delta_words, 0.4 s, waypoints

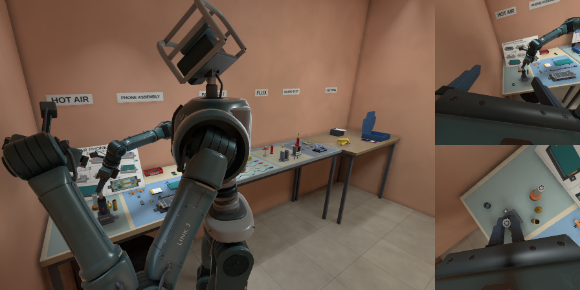R -531 467 861, -46 88 -8, -14 1 99, 14. L -388 164 475, -54 25 81, 81 42 40, 110. Base. Camera 637, 0 29 96, 100 0 0

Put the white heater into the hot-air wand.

R open 10 L right 1 up 1 B500500500
